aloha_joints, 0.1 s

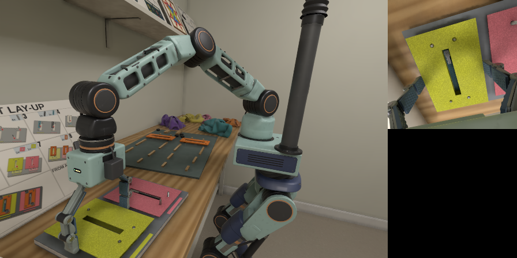R joints -46 58 28 67 -26 61 79, 337 552 33, 0 1 -100, -6 -100 -1, 131. Torso joints 335. Base. Camera 47 845 359, 29 -93 -24, -95 -31 6
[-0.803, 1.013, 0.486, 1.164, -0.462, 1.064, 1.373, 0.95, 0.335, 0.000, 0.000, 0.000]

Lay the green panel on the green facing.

[-0.805, 1.021, 0.482, 1.165, -0.464, 1.054, 1.374, 0.92, 0.335, 0.000, 0.000, 0.000]
